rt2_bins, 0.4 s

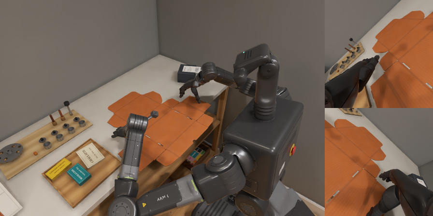R 490 -211 872, -5 0 -100, 100 8 -5, 96, tips 15 -12 123, 21 106 124, 4 106 125, -13 107 122, -28 104 102. L 503 222 870, -5 0 -100, -99 12 5, 29, tips 55 -103 76, 26 -141 100, 5 -153 102, -17 -145 98, -39 -121 88. Base. Camera -68 613 1639, 53 -56 -64, -75 -66 -5

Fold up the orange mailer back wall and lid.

0 104 195 133 130 107 123 0 128 128 128 128 128 128 128 128 128 128 128 128 128 128 128 169 138 116 120 106 87 180 129 128 127 128 128 128 128 128 128 128 128 128 128 128 128 128 128 128
